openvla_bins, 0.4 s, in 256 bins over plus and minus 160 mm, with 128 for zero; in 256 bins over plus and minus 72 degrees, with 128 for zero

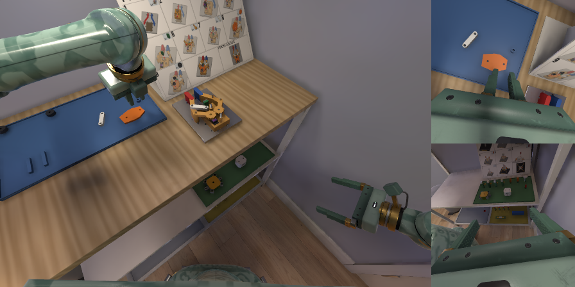R 349 158 546, -64 -16 75, 65 -63 42, 110. L -223 -127 494, -28 26 92, 73 -57 38, 23. Base. Camera 1236, 0 -57 -82

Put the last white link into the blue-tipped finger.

128 128 128 128 128 128 255 67 137 138 145 136 158 52 128 128 128
